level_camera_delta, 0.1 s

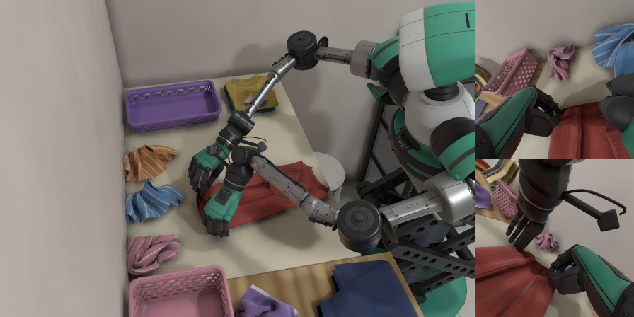R -97 969 874, -30 89 -36, -57 -46 -68, 0, tips 17 45 122, 22 56 125, 4 55 125, -12 50 122, -27 52 109. L -57 993 764, -1 100 -1, 62 1 78, 0, tips 15 -46 121, 22 -57 125, 4 -54 123, -12 -52 122, -28 -54 109. Base. Camera 1772, 0 69 72, 100 0 0

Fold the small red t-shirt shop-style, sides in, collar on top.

R500500500t501513494i498488495m500495498r500500500l500500500 L501486496500511500500t503488495i498513495m500502500r500499500l500501500 B500500500
